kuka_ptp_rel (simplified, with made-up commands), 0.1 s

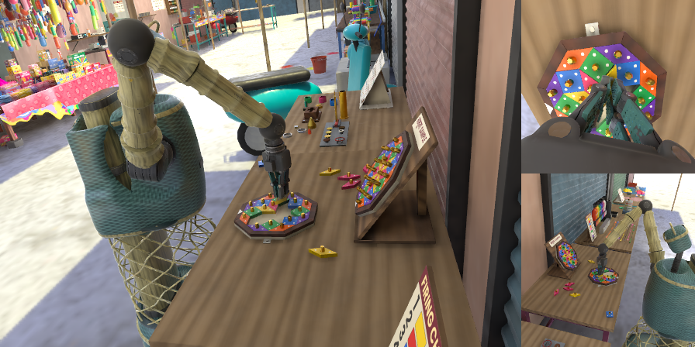R joints 164 30 5 131 -46 -44 -22, 533 -305 76, 0 0 -100, 82 -57 -1, 6. Torso joints 460. Base. Camera 620 -1534 707, -11 91 -41, 99 5 -15

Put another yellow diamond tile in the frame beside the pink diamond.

PTP_REL {A1 -0.18, A2 0.04, A3 -0.14, A4 0.30, A5 -0.49, A6 0.43, A7 0.38}
GRIP(0.2)
